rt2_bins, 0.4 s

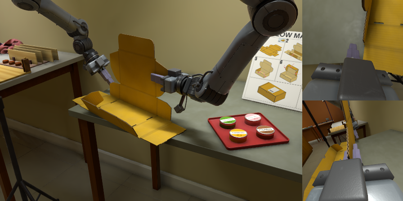R 374 -29 155, 32 95 -2, 95 -32 -4, 6. L 500 274 49, 4 -62 -79, -91 30 -28, 0. Base. Camera -557 -537 532, 79 45 -41, 48 -88 -5

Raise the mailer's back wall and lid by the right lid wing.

0 128 128 128 128 128 128 255 127 128 127 128 128 128 255 128 128 128
